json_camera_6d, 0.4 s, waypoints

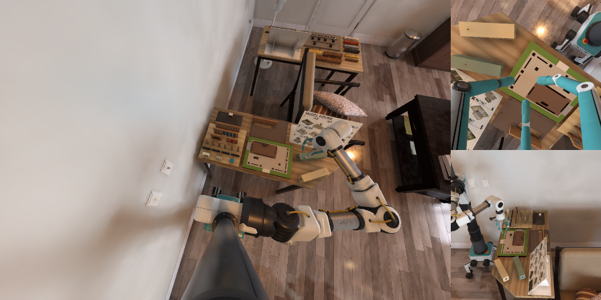R 504 20 940, 1 36 93, -98 -18 8, 45, tips 0 -29 200, 25 14 200, -25 14 200. Base. Camera 1213, -1 -36 -93
{"arm": {"position": [0.504, 0.020, 0.940], "rotation": [-0.194, 0.915, -0.353, -0.981, -0.177, 0.082], "gripper": 0.045, "thumb": [0.000, -0.029, 0.200], "index": [0.025, 0.014, 0.200], "middle": [-0.025, 0.014, 0.200]}, "base": [0.000, 0.000, 0.000]}

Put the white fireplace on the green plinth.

{"arm": {"position": [0.503, 0.022, 0.939], "rotation": [-0.196, 0.915, -0.353, -0.980, -0.179, 0.082], "gripper": 0.045, "thumb": [0.000, -0.029, 0.200], "index": [0.025, 0.015, 0.200], "middle": [-0.025, 0.015, 0.200]}, "base": [0.008, 0.049, 0.089]}
